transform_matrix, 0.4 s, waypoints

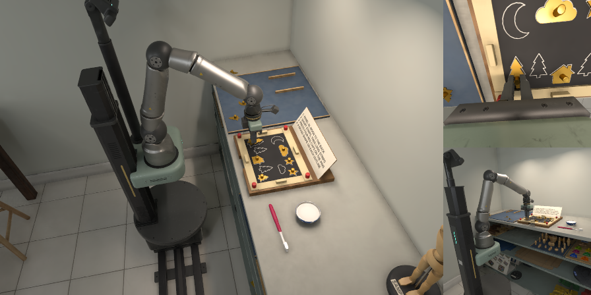R 452 -147 47, 0 0 -100, 0 -100 0, 11. Base. Camera 232 -1123 1010, 6 70 -71, 98 -16 -8
matrix: 1.000 -0.002 -0.001 0.452 -0.002 -1.000 0.002 -0.147 -0.001 -0.002 -1.000 0.047; gripper: 0.011
base: 0.000 0.000 0.000

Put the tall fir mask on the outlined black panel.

matrix: 1.000 -0.001 0.000 0.452 -0.001 -1.000 0.003 -0.147 0.000 -0.003 -1.000 0.039; gripper: 0.000
